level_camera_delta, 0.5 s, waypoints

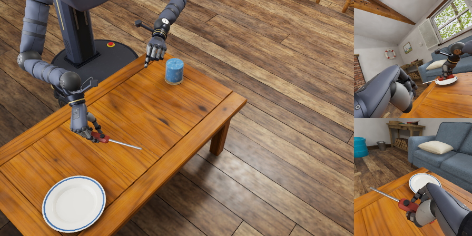R -247 996 774, 52 85 -8, -17 1 -99, 15, tips 14 26 124, 15 66 125, 6 45 63, -10 43 56, -22 42 51. L -79 887 1062, -26 64 -72, -11 72 69, 0, tips 21 -44 80, 18 -48 125, 6 -43 75, -10 -40 66, -23 -39 60. Camera 1124, 4 75 66, 100 -5 0

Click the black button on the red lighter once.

R416538354500549501485t505537484i508463482r500499500l500500500 L500500500t501500500i500500501m500500500r500500500l500500500
